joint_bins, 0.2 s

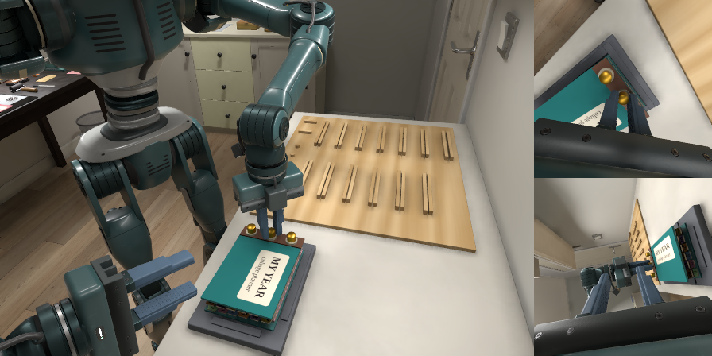R joints 82 41 -125 52 21 78 -37, 557 -209 175, 7 99 -14, 5 -14 -99, 40. L joints 80 10 -101 75 -97 75 45, 486 1 70, 1 0 -100, 37 93 0, 15. Torso joints 487. Base. Camera 863 -327 521, -63 54 -56, 68 73 -6

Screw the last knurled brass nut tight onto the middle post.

128 128 128 128 128 128 128 92 130 127 126 127 130 127 39 0 128 128 128 128
